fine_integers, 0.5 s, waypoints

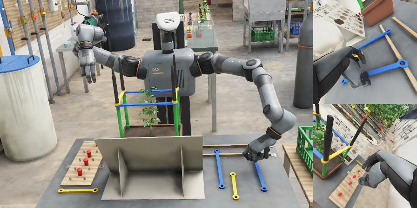R 437 -329 396, -1 0 -100, 99 16 -1, 30, tips 17 24 124, 26 70 124, 6 70 125, -13 40 67. L 621 393 48, -6 0 -100, -28 96 1, 14, tips 17 -25 108, 26 -68 109, 6 -44 75, -13 -41 67. Base. Camera 1913 137 910, -91 -11 -40, -9 99 -8
43657,-32929,39557,-20242,-23860,89,2956,1665,2379,12372,2560,6973,12435,560,6996,12469,-1310,4020,6664,62075,39347,4779,4323,-30515,-84,1402,1722,-2510,10767,2585,-6760,10881,560,-4365,7495,-1313,-4052,6655,0,0,0

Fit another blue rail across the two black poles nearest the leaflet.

43693,-32886,39686,-20212,-23894,40,2987,1669,2356,12391,2560,7014,12433,560,6990,12472,-1321,4029,6615,62257,39799,2046,3523,-30617,-108,1430,1728,-2448,10745,2600,-6781,10935,560,-4367,7506,-1334,-4051,6610,-1,-1,-2
